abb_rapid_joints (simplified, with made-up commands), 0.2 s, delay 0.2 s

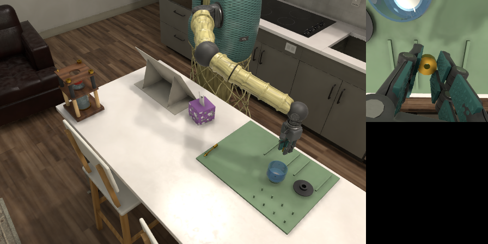R joints 99 26 65 68 106 73 -56, 934 -151 131, 0 1 -100, -100 -8 0, 23. Torso joints 763. Base. Camera 1727 -993 1250, -69 27 -67, 36 93 1
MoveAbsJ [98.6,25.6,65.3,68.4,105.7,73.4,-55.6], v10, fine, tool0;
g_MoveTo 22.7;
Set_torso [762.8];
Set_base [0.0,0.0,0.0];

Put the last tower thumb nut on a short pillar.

MoveAbsJ [101.8,33.5,66.4,69.5,105.5,77.9,-80.7], v400, fine, tool0;
g_MoveTo 0.0;
Set_base [-0.1,0.0,0.0];
